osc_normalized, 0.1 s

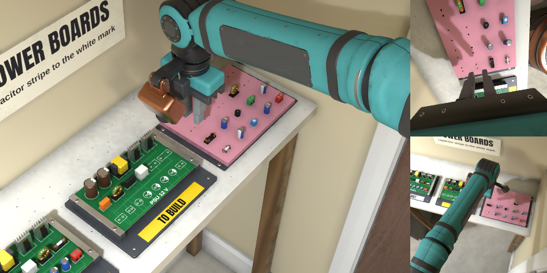R 775 -28 51, 0 -4 -100, -99 -14 0, 18. Camera 174 539 873, 48 -48 -73, -68 -73 3

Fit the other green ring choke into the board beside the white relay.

[0.023, -0.137, -0.006, -0.009, 0.000, 0.000, 0.68]
